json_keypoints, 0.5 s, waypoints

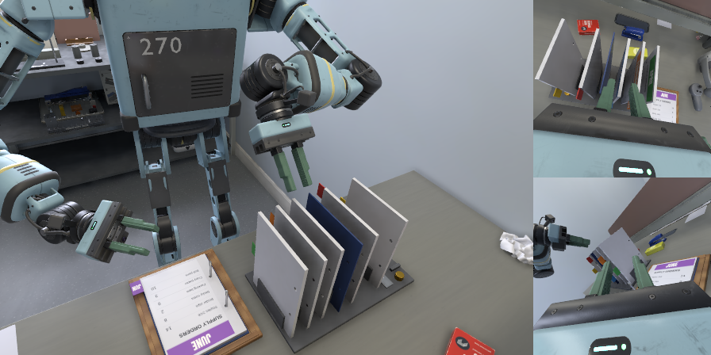R 453 -170 893, 66 73 16, 72 -55 -43, 36. L 510 111 1000, 70 9 -71, 13 -99 1, 26. Base. Camera 930 -165 1385, -71 35 -61, 40 91 7
{"right": {"points": [373.9, -257.8, 873.7, 433.2, -154.4, 904.6, 473.3, -185.3, 880.8]}, "left": {"points": [426.0, 100.3, 1085.6, 512.9, 87.9, 1000.7, 506.9, 133.5, 1000.3]}, "base": [0.0, 0.0, 0.000]}

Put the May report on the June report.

{"right": {"points": [377.1, -257.9, 874.5, 435.8, -154.6, 907.2, 476.5, -185.8, 885.0]}, "left": {"points": [421.7, 98.1, 1060.5, 508.7, 85.8, 975.6, 502.9, 131.5, 975.4]}, "base": [0.0, 0.1, 0.000]}
